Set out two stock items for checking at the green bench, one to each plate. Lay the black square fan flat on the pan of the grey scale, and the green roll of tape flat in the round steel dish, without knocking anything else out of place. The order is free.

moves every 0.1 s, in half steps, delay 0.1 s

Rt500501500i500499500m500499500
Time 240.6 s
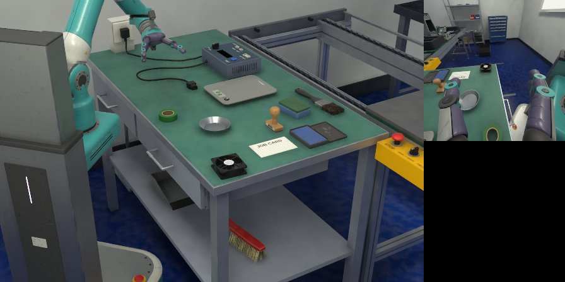C529 R460663687538523410408499461106t500437622i510562623m490562623e414608694

R498510503500496503500t500504502i500497501m500497501
R497528508502490507500t500517505i500487504m500487504
R496542512504482511500t500504500i500496500m500496500
R494550513506476512500t500500498
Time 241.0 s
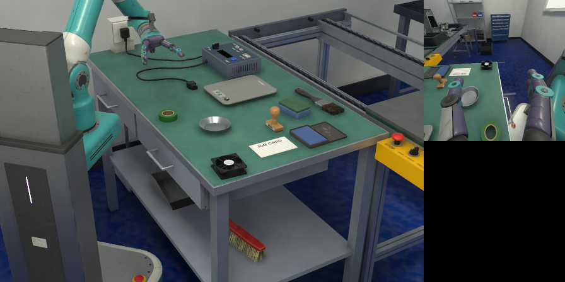C529 R459667688541525412410497457097t500445625i510556625m490556625e413609695

R492554514507472513500t500496497i500502498m500502498
R492554514508470516500t500500498i500499498m500499498
R492552514511468519500t500503499i500497499m500497499
R493550512512466517500t500505499i500497499m500497499
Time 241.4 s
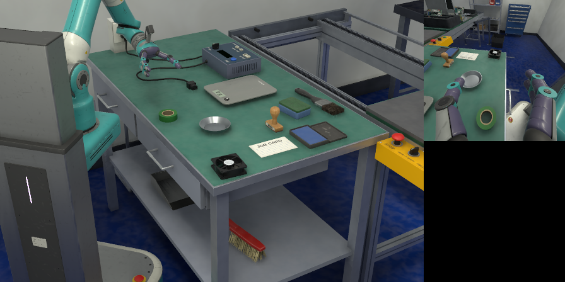C529 R458679691555533424421490439097t500444623i510555624m490555624e411609696

R493548512513466516500t500504500i500496500m500496500
R494546511514468518500t500503500i500495500m500495500
R494546511512470520500t500502500i500495500m500495500
R495548509514470518500t500503500i500495500m500495500
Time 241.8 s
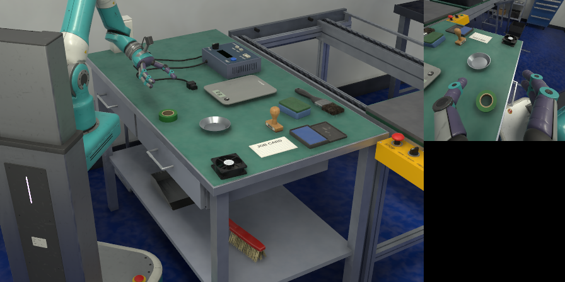C529 R457689694566547442440488421087t500448622i510550623m490550623e407607695

R495548509514472518500i500497500m500497500
R495546509511476519500t500503500
R494542508509480517500t500503501i500496501m500496501
R495540506510484516500t500513501i500489501m500489501
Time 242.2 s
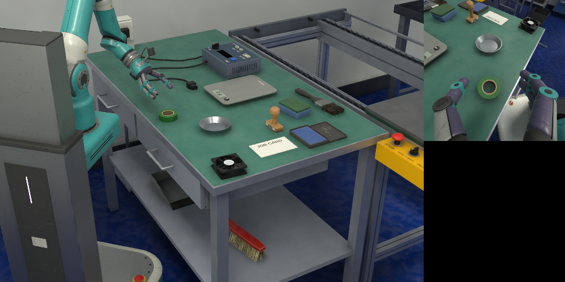C529 R456699696569560459457488410080t500451622i510547623m490547623e407606693

R498534506509488515500t500503500i500497500m500497500
R499530504506492512500t500498499i500503499m500503499
R500520503504496508500
R499510502
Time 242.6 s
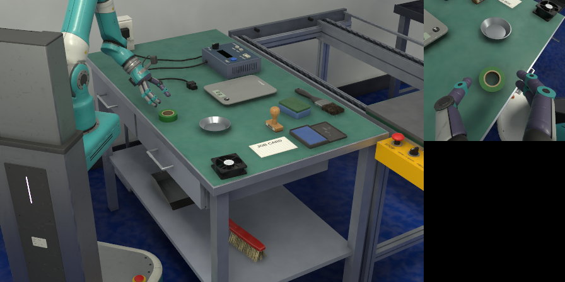C529 R455707698566568468465489407074t500455623i510543623m490543623e408607694

R500502500t500499500i500502500m500502500
hold
Rt500502500i500498500m500498500
R504510498i500498500m500498500
R511528496
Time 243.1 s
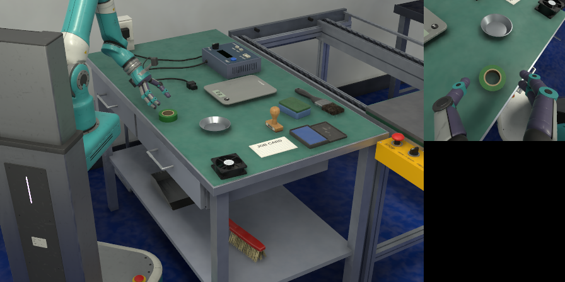C529 R455707698565569468466489407078t500453622i510546623m490546623e409607694

R517540495t500502500i500498500m500498500
R519542495t500509501i500493501m500493501
R515536494t500507500i500494500m500494500
R512528494t500508500i500495500m500495500
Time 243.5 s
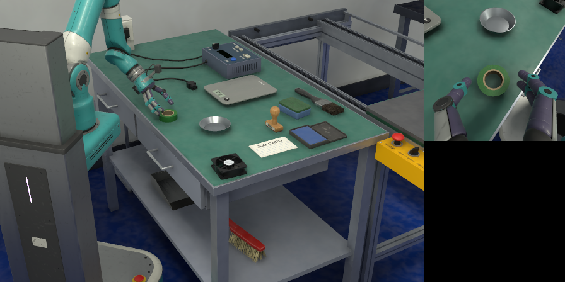C529 R458714697565569468465489407072t500456622i510543623m490543623e414612699

R508518496t500500499i500496500m500496500
Rt500499500i500496500m500496500
Rt500499500
Rt500502500
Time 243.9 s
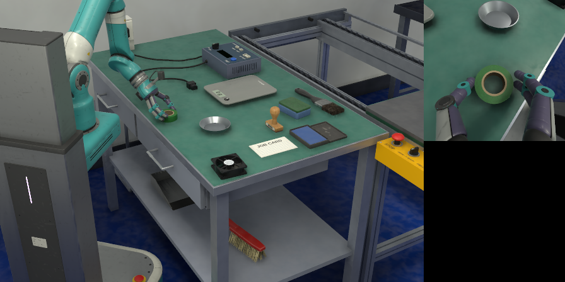C529 R460718696565569468466489407061t500461622i510537623m490537623e417615702

Rt500499500
Rt500506500i500494500m500494500
Rt500503500i500499500m500499500
Rt500507500i500495500m500495500
R500490500t500512499i500492499m500491499
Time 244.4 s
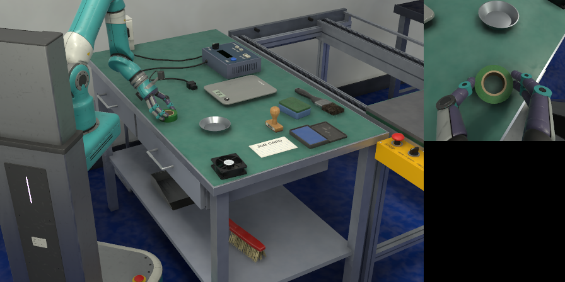C529 R460718696565569468466489407056t500463622i510533623m490535623e417615702

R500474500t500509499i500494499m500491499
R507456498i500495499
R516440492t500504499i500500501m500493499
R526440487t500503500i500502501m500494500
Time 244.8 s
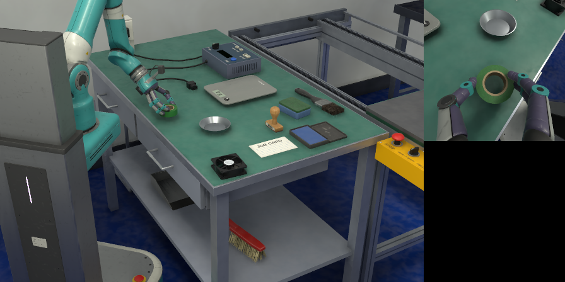C529 R461712696565569468466490407051t500466622i510527622m490535623e415611698

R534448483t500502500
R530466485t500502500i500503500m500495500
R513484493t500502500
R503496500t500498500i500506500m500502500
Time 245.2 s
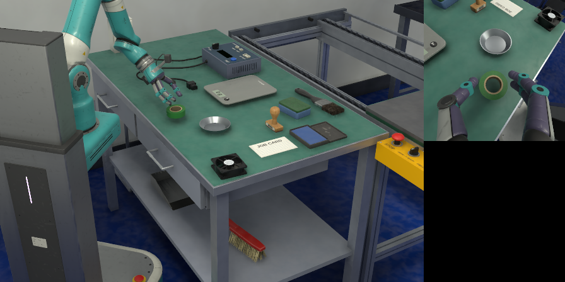C529 R467703692565569468466490407049t500466622i510529623m490532623e413604687

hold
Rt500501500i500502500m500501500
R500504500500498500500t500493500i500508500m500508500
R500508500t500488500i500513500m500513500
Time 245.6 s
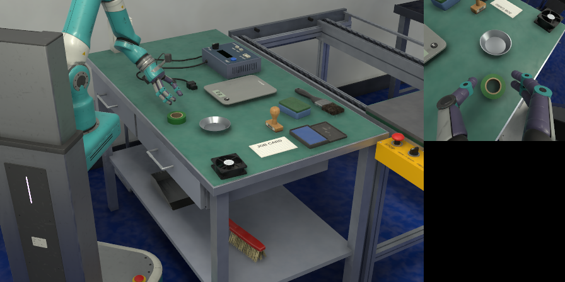C529 R467702693565569468466490407054t500465622i510533623m490534623e413604687

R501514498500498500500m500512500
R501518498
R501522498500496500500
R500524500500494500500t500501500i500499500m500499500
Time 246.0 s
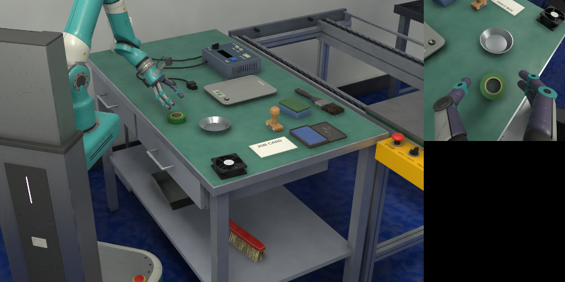C529 R467706692566569469467489406077t500454622i510545623m490545623e415606689

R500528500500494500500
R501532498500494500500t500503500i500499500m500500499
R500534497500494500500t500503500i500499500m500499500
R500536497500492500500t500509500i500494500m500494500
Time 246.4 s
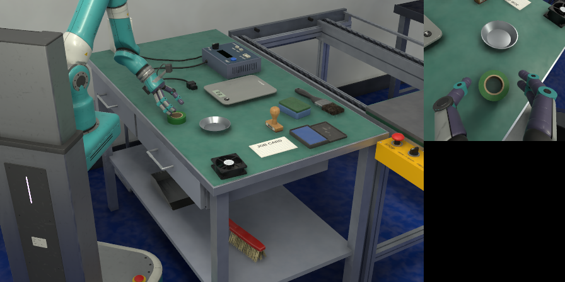C529 R467712692567569472471489405075t500456622i510545623m490545623e418609693

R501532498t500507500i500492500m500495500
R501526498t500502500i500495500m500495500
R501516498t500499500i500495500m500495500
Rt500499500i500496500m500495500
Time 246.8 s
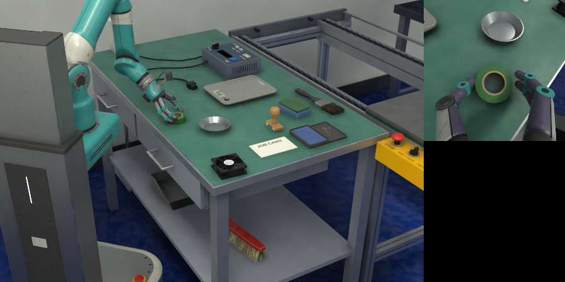C529 R467718692568569474474489404063t500461622i510539623m490540623e422614697

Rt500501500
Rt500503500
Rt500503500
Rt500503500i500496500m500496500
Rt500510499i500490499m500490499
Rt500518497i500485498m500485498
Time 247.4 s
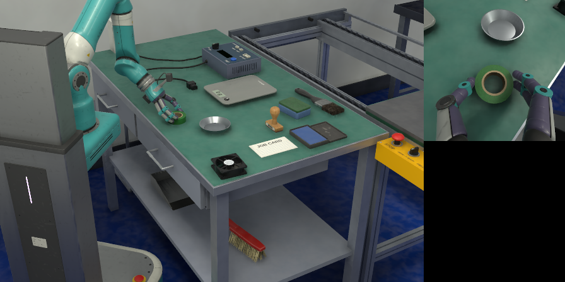C529 R467718692568569474474489404058t500463622i510535623m490535623e422615698

R500490500t500515497i500489498m500487498
R500474500t500512498
R507456498t500506499i500500501m500488499
R516442492t500503500i500503501m500489499
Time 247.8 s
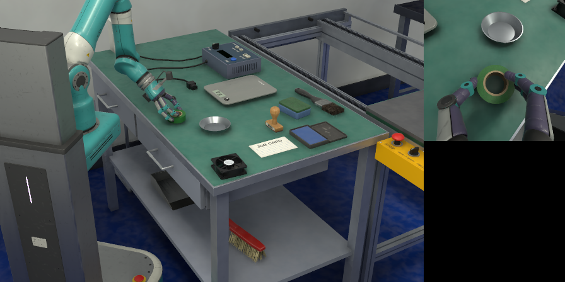C529 R467716692568569474474489404047t500467622i510522621m490536623e421613696

R526440487t500502500i500505501m500490500
R534446483t500502501m500492500
R530464488t500502500i500504501
R515484494t500502500m500494500
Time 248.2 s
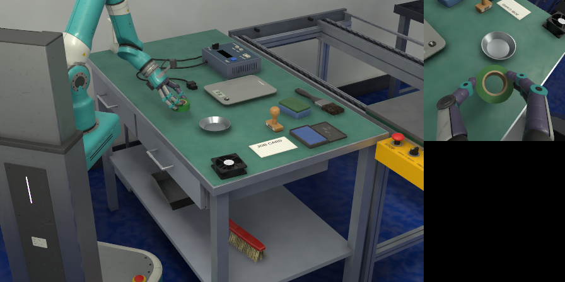C529 R472704690568569474474490404051t500465622i510525622m490535623e417605685

hold
Ri500502500
Rt500502500m500495500
R511500496501502498500
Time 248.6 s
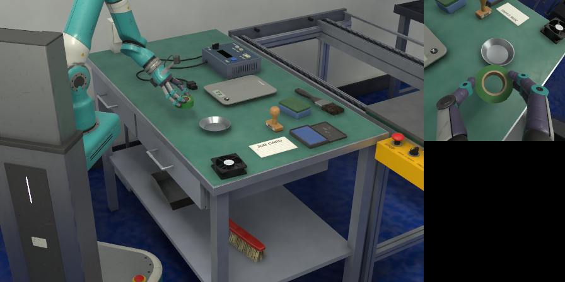C529 R474702689568569474474489404053t500464622i510528623m490534623e417604683

R530502488501504498500
R549504480501508498500
R561504474501512498500
R565506472500514497500
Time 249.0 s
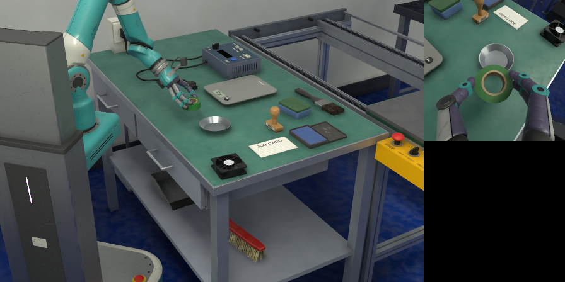C529 R481703686567568472470490405054t500463622i510529623m490534624e420605682

R562512470498514499500
R554518474500512500500
R546522478500510500500i500501500
R535524482500508500500
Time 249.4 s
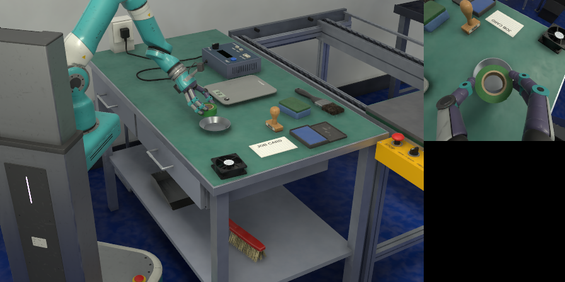C529 R494706680565568465461490408054t500463622i510529623m490534624e429609682

R526524487499506502500
R513516493
hold
hold
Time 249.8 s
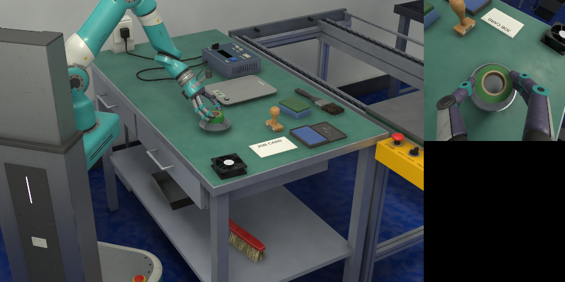C529 R498710677563568463458489410054t500463622i510530623m490534624e435614682

R500500500
hold
R500506500
R500518500
R500526500
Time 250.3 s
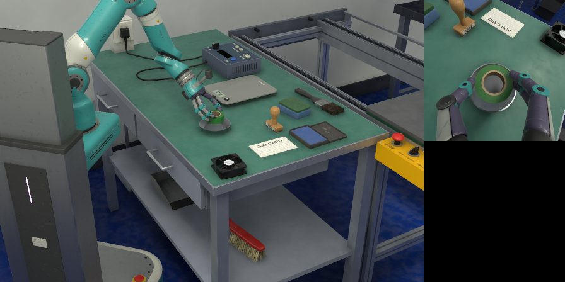C529 R498710677563568463458490410054t500463622i510530623m490534624e436614682

R500526500
R500522500
R500518500
R500512500
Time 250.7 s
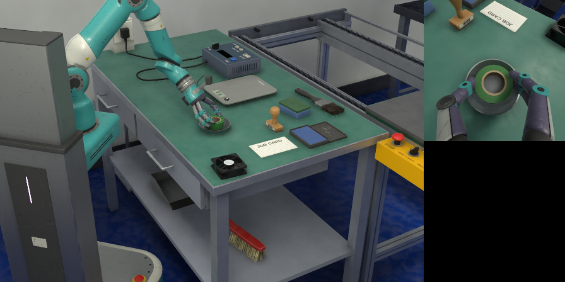C529 R498716677563568463458489410054t500463622i510530623m490534624e439617684

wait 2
Rt500502500m500496500
R500502500t500501500m500498500
Rt500499500m500501500
Rt500498500i500502500m500502500
R500498500t500497500i500504500m500503500
R500484500501500498500t500495500i500505500m500505500
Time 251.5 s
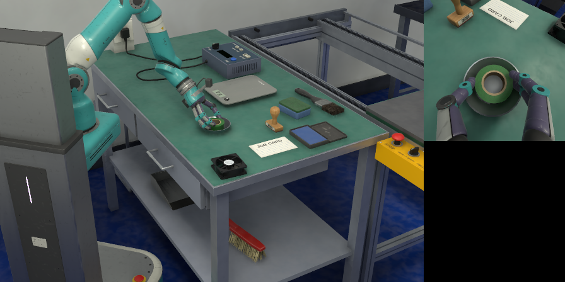C529 R498717677563568463458490410054t500463622i510530623m490534624e440619685

R500466497501500496500t500498500i500501500m500501500
R501448488502504494500t500494500i500510500m500506500
R506440477502510491500t500497500i500508500m500504500
R514446450502518491500t500494500i500511500m500508500
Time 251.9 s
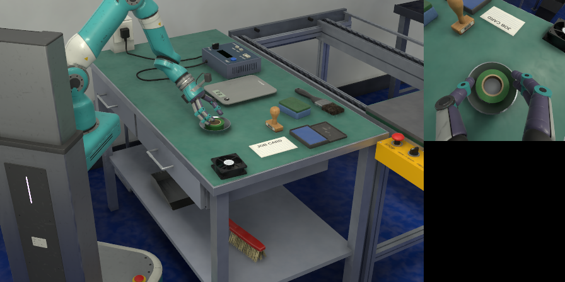C529 R498711676564567463457491410062t500460622i510534623m490538624e436614682

R518456425502528491500t500498500i500505500m500504500
R519470411502534491500t500494500i500507500m500507500
R518484412501536493500t500497500i500504500m500503500
R517494414499536494500t500493500i500507500m500507500
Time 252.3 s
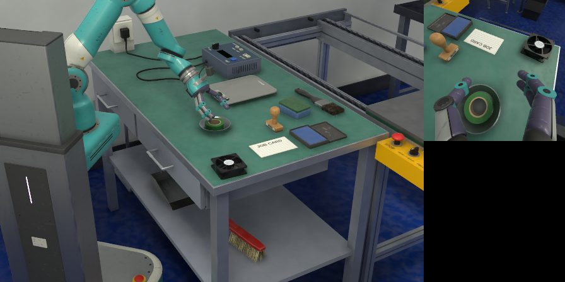C529 R502701662561564453441496419075t500455623i510544623m490544624e434610675

R514500414501538496500t500497499i500503499m500503499
R511506415501536496500t500493499i500507499m500507499
R510508416501534496500t500497500i500503500m500503500
R508514422500532497500t500495500i500506500m500505500
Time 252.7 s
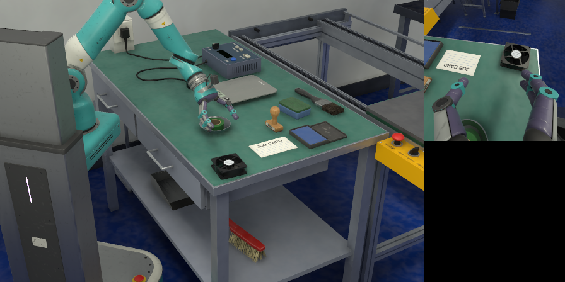C529 R504701644548563439422499438086t500449622i510550623m490550623e439612669

R506516428501530498500i500503500
R506518438500524500500
R504518447500518500500
R501518457500514500500
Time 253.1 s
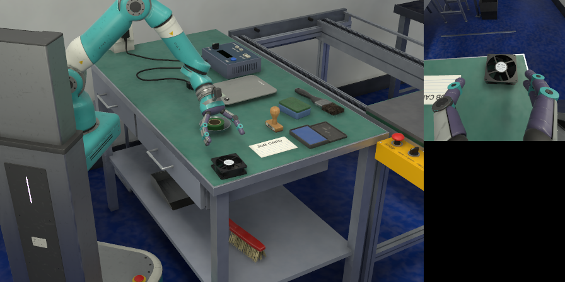C529 R506704628535563430411500455096t500444622i510555623m490555623e445617663

R500516467500510500500
R500510484
R501504496
hold
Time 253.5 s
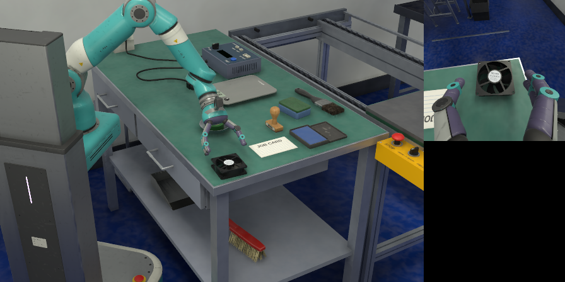C529 R506708621530563428407500462096t500444622i510555623m490555623e448620660

hold
R502516494t500502500i500499500
R506534487t500504500i500497500m500497500
R508542483t500506501i500496501m500497501
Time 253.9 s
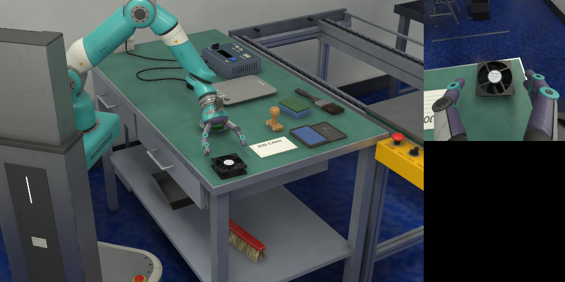C529 R506709621530563428408500462096t500444622i510555623m490555623e449621659

R506542482t500503500i500497500m500498500
R504534485t500509500i500495500m500491500
R505526491500500500500m500490500
Rt500504500i500496500m500497499
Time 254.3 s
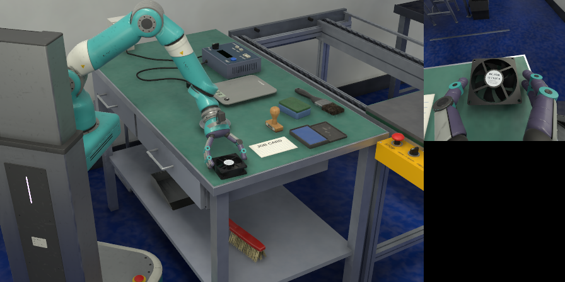C529 R507717617530563428408500462086t500450622i510550623m490551624e454627657

R500504497t500494500i500495500m500497499
Ri500495500m500502500
Rt500505501i500494501m500494501
Rt500516501i500490501m500489501
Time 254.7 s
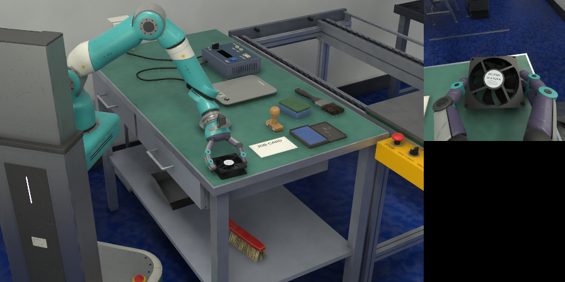C529 R507719616530563428407500462081t500449622i510545623m490546623e455628657

Rt500523500i500486500m500483500
Ri500486500
R500498500t500520499i500483499m500484499
R502484501
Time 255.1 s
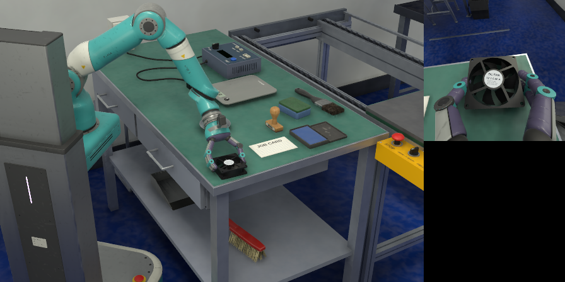C529 R508719616530563428407500462075t500454623i510543624m490543624e455628657

R500466503
R501448511
R503438522
R504442534t500518499i500485499m500485499
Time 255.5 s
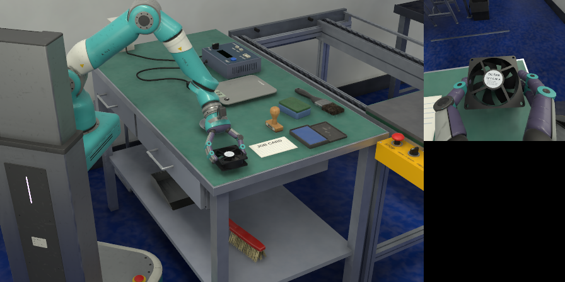C529 R508711618530563428407500462074t500454623i510543624m490543624e452624658

R504454537
R503474525t500517500i500486500m500486500
R503490510t500516500i500487500m500487500
R502498501t500514500i500489500m500489500
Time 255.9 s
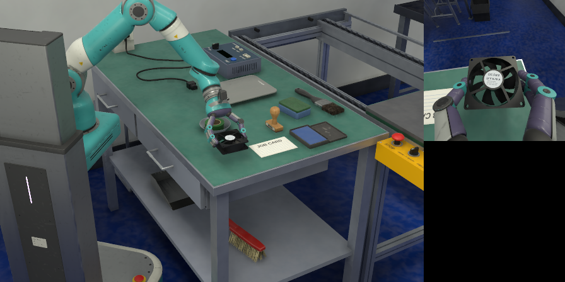C529 R508703624530563428407500462075t500454622i510543623m490543623e447619661

Rt500513500
R499500504t500515500i500488500m500488500
R504496524500494500500t500519500i500485500m500485500
R508492545501486498500t500520499i500484499
